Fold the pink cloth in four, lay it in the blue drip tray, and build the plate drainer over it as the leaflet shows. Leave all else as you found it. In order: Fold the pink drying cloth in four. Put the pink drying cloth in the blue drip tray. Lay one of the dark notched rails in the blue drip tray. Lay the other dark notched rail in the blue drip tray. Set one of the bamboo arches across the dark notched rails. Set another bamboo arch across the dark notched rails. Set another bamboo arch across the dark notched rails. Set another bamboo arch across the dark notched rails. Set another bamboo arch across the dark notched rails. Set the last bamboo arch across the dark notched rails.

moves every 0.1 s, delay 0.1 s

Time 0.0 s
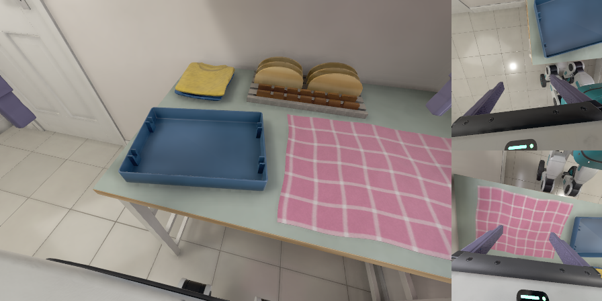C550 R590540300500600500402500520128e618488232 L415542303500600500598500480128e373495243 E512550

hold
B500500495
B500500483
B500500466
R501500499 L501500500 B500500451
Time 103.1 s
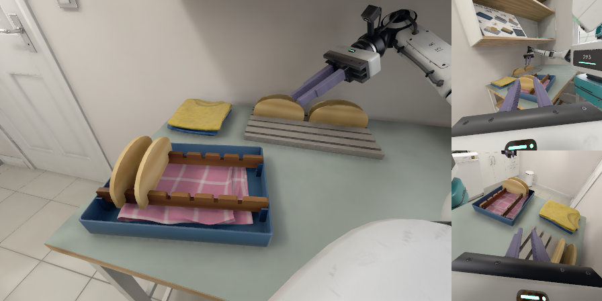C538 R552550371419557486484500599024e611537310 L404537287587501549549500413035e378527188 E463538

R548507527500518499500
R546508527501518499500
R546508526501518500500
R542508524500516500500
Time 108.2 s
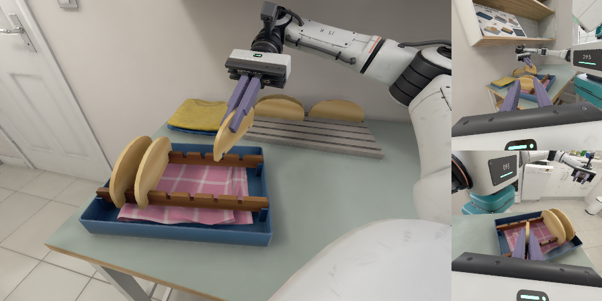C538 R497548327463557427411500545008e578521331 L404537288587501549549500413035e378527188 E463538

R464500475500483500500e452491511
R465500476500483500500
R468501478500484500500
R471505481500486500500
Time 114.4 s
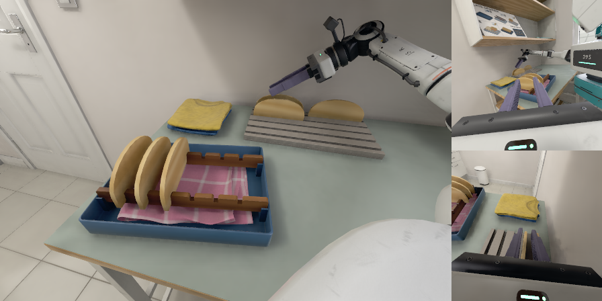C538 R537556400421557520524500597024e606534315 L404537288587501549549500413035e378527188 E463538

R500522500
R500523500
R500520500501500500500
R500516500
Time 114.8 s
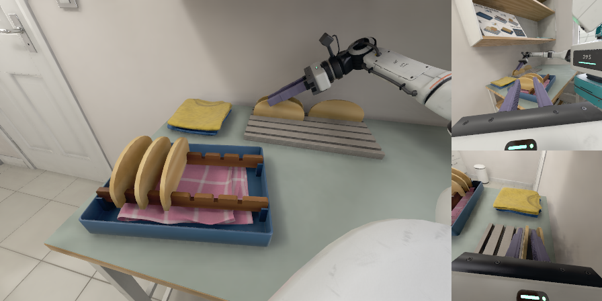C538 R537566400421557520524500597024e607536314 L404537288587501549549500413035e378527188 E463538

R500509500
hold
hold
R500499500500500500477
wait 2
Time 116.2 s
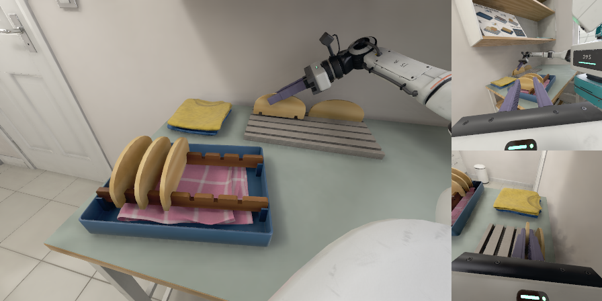C538 R536561399420557517521500598008e607535315 L404537288587501549549500413035e378527188 E463538

R485488474500485500500
R483492470500483500500e493492505
R482496468500482500500
R482495468500482500500
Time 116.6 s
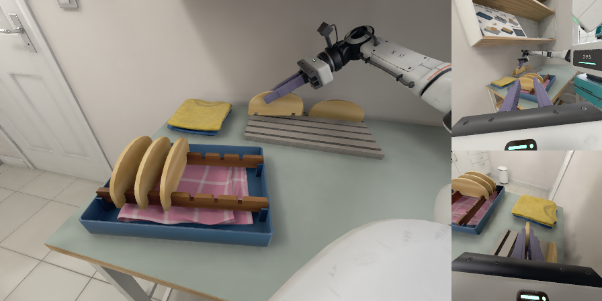C538 R528557386418557498497499600008e605533317 L404537288587501549549500413035e378527188 E463538

R482496467499482500500
R482495466499482500500
R481495465500482500500
R480494464500482501500
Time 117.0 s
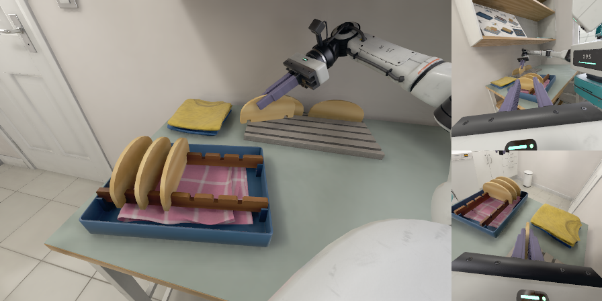C538 R520555371422557475470500595008e601531320 L404537288587501549549500413035e378527188 E463538

R479494463500482500500
R478494462500482500500e490490506
R477493461500482500500e489489506
R477492461500482500500
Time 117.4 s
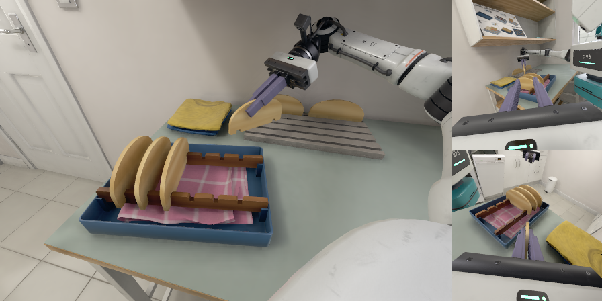C538 R510552354431557455445499583008e597527322 L404537288587501549549500413035e378527188 E463538

R478493462499482500500
R479494463499483500500
R480495465500483500500
R481496467500482501500
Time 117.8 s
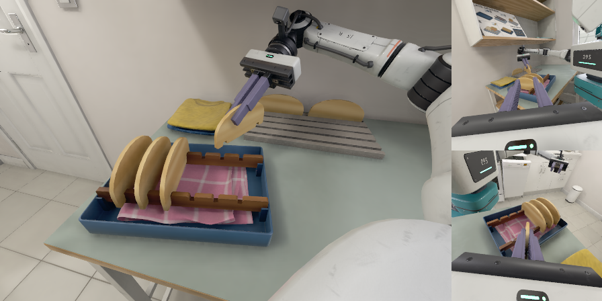C538 R501549337446558438424500565008e589524327 L404537288587501549549500413035e378527188 E463538

R482497470500482501500
R483497472500483500500
R484498474500483500500e472490509
R486499475500483500500
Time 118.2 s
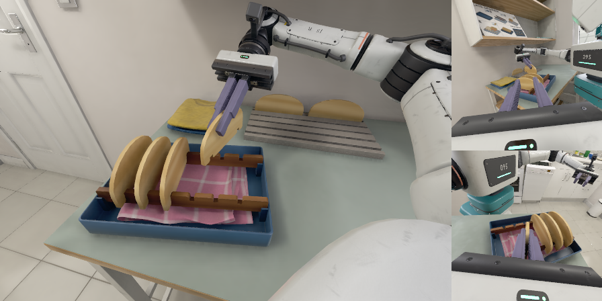C538 R493548325465557426409499542008e578520331 L404537288587501549549500413035e378527188 E463538

R486499476500483500500
R487500477500483500500
R487501480500484500500
R489504482500486500500
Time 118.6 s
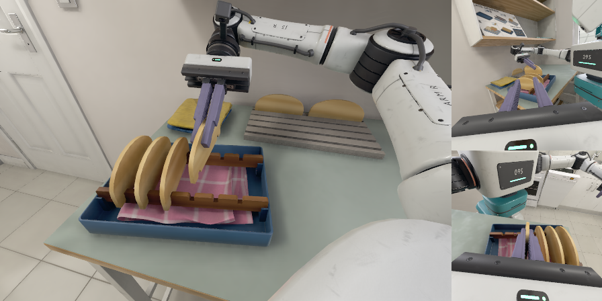C538 R487548315485557420402499518008e564518334 L404537288587501549549500413035e378527188 E463538

R493510488500490500500
R497515494500495500500
R499510498
hold
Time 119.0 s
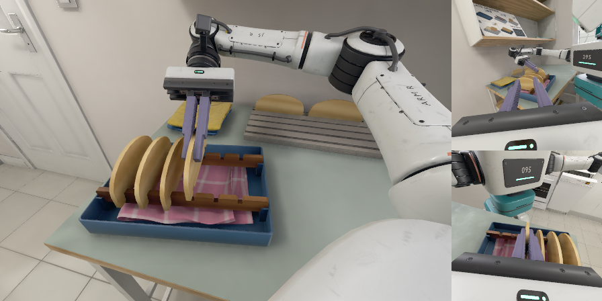C538 R485553311494557418400500508008e558520335 L404537287587501549549500413035e378527188 E463538

hold
R500505500e500498500
R499510500
R500512500
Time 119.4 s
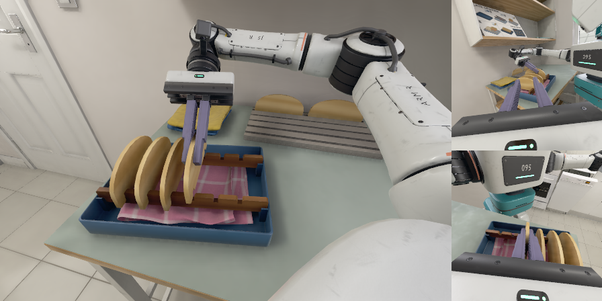C538 R485555311493557418400499508008e558520336 L404537288587501549549500413035e378527188 E463538

R500512500500500499500
R500511501
R500510500
R500506500
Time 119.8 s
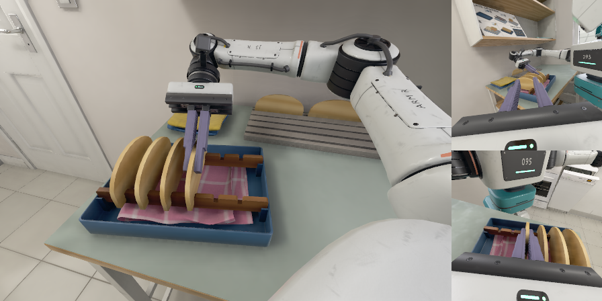C538 R485560311494557418400500508008e558522336 L404537288587501549549500413035e378527188 E463538

R500502500
hold
hold
R500500500
hold
hold
hold
R500500500500500500516
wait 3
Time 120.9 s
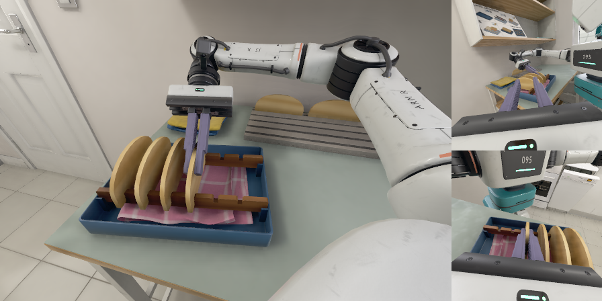C538 R485561311494557418400500508013e558522336 L404537288587501549549500413035e378527188 E463538

hold
hold
R500496500
R500485500
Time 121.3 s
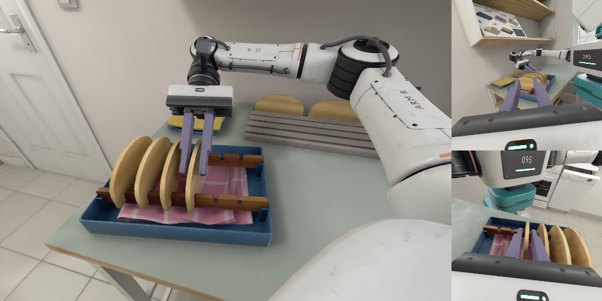C538 R485560311494557418400500508024e558522336 L404537287587501549549500413035e378527188 E463538

R500474501500501500500
R502469502500505501500
R505473504500509501500
R508485507499513501500
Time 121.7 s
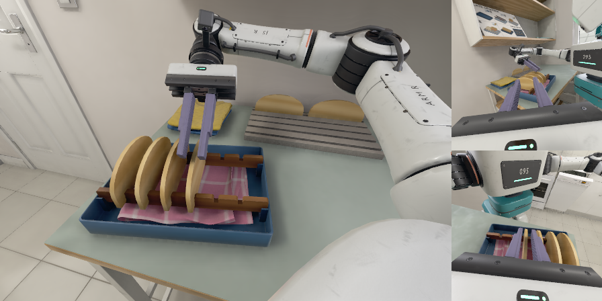C538 R486548312487557419401499515024e563519335 L404537287587501549549500413035e378527188 E463538

R511495511499517502500e537502493
R517499517499518502500e543504489
R523500523500518501500
R527502528500518500500
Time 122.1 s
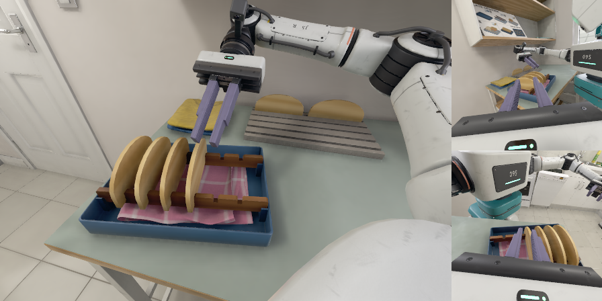C538 R494547319465556425409497541024e580521330 L404537287587501549549500413035e378527188 E463538

R530502532500518500500
R533502535501518499500
R534502537501518499500
R535502539501518499500
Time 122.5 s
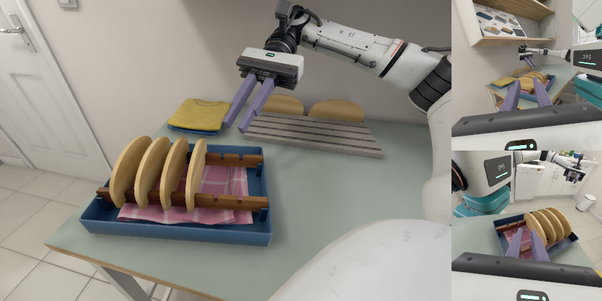C538 R508547334445557438424497565024e595527323 L404537287587501549549500413035e378527188 E463538

R536503540501517499500
R536503539501516499500
R536503539501516499500
R537503539501517499500
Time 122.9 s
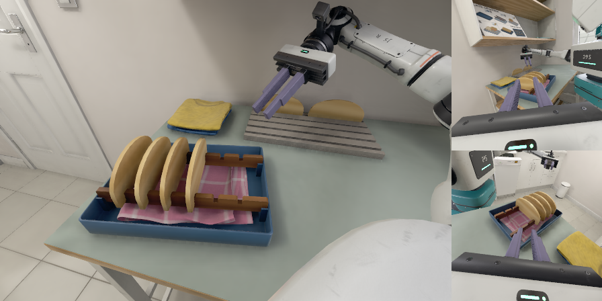C538 R524549352432558455443497582024e603531318 L404537287587501549549500413035e378527188 E463538

R537504539501517498500
R537504539500516498500
R538503539500516499500e501497498
R539503539501517499500
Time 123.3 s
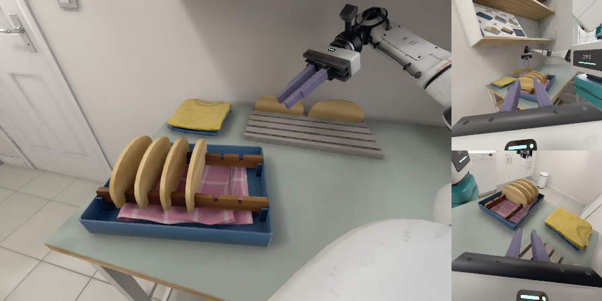C538 R541550369424559474466498594024e605532316 L404537287587501549549500413035e378527188 E463538

R539503538501517498500
R540505538501517497500
R541505536501517497500
R543505534500517498500
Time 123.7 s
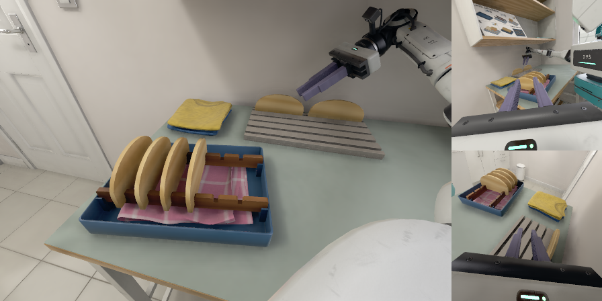C538 R559552386421561495492498600024e604531317 L404537288587501549549500413035e378527188 E463538

R545505531500518497500
R546507525499518496500
R543507518499515497500
R531505512499511498500
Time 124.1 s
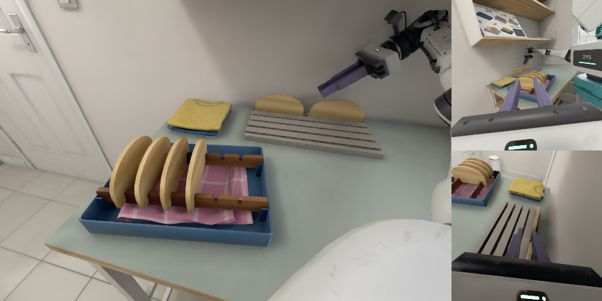C538 R579555396424564513517500599024e599528321 L404537288587501549549500413035e378527188 E463538

R520504508499507498500e473489516
R511502505500504498500e470490517
hold
hold
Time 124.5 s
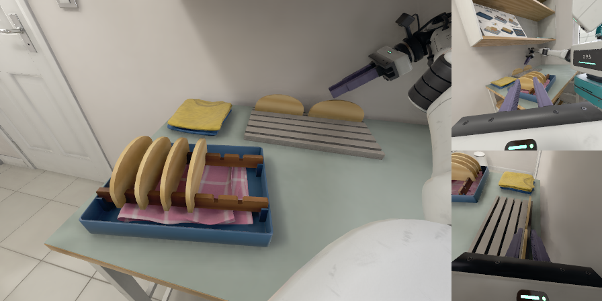C538 R585556398427565519525500597024e591524326 L404537288587501549549500413035e378527188 E463538

hold
hold
hold
R502507501e513506493
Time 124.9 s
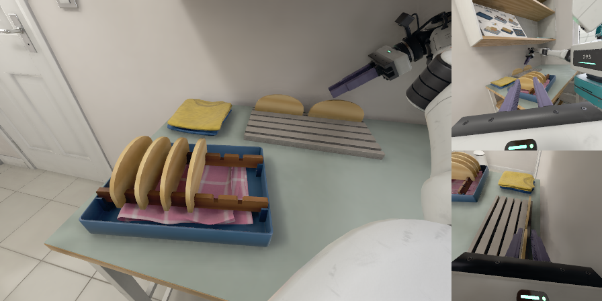C538 R585556398427565519524500597024e591524326 L404537287587501549549500413035e378527188 E463538

R501515501e528512484
R501520500
R500521500
R500519500
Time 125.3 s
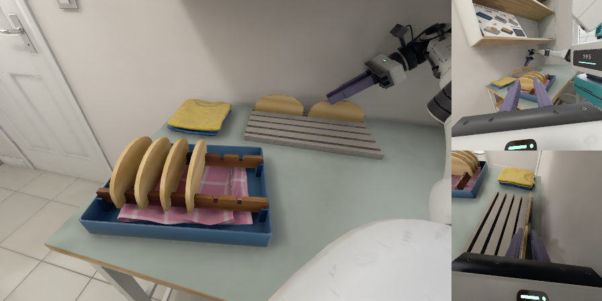C538 R585564399427566518524500597024e601530320 L404537288587501549549500413035e378527188 E463538

R500515500500501500500
R500508500
hold
hold
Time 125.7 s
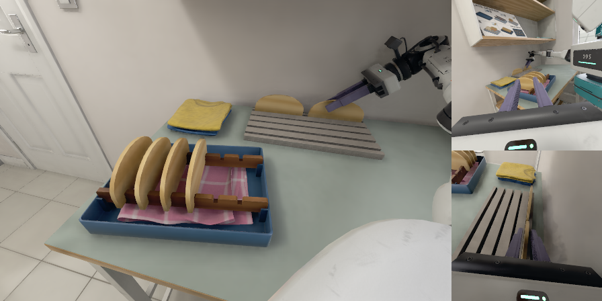C538 R585568399427566519525500597024e603533318 L404538288587501549549500413035e378527188 E463538

R500500500500500500477
hold
hold
hold
hold
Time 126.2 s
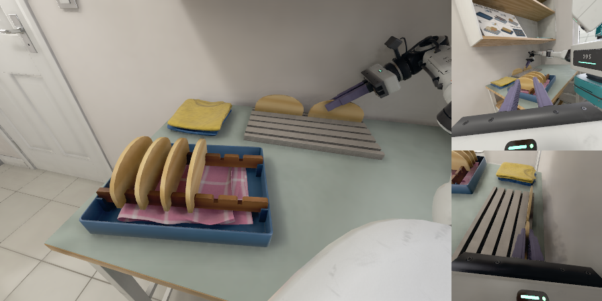C538 R585568398427566519525500597008e603533318 L404538288587501549549500413035e378527188 E463538

hold
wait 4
R501496501
R500485500
R496478499500497500500
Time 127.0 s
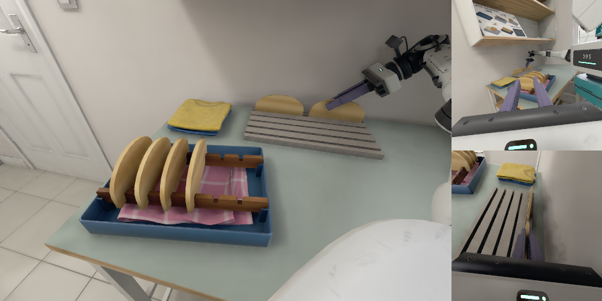C538 R585565398427566519525500597008e602531319 L404538287587501549549500413035e378527188 E463538

R489481494501492500500
R483488491501488500500e475491516
R484495490501489500500e480493513
R484502491500490500500e490498506
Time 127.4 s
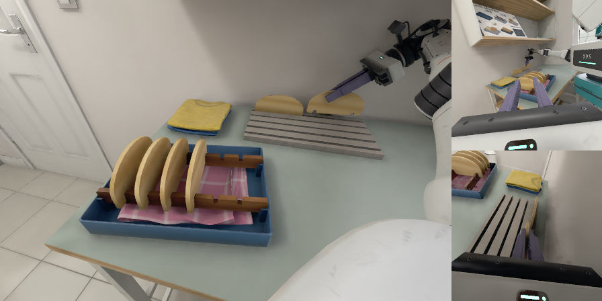C538 R580560396425566509511499599008e593527325 L404538288587501549549500413035e378527188 E463538

R487501491500491501500e494500502
R488500492501491501500e493500503
R484500488501488501500e491500505
R479499482500484501500e499493498
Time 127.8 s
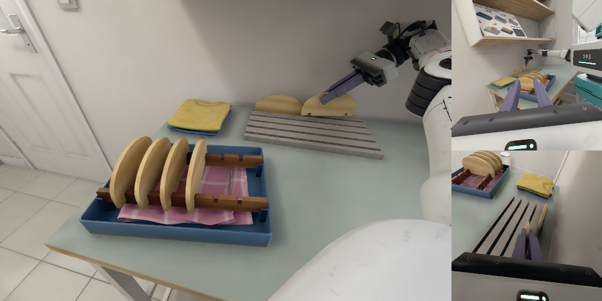C538 R573560391424565498495498600008e590527327 L404537288587501549549500413035e378527188 E463538

R479499479500485501500e518489485
R481499478500489501500e528495480
R483498478500490500500e523503482
R479496473500488500500e520510484
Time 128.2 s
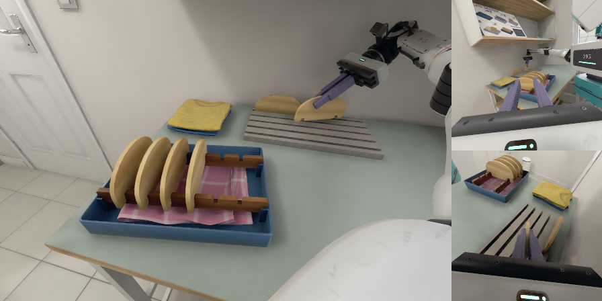C538 R565559382425564483476498597008e599525320 L404537287587501549549500413035e378527188 E463538

R473495463500486501500e523517483
R471495457500486501500e522522484
R472494455499486501500e516521487
R473493454498487501500
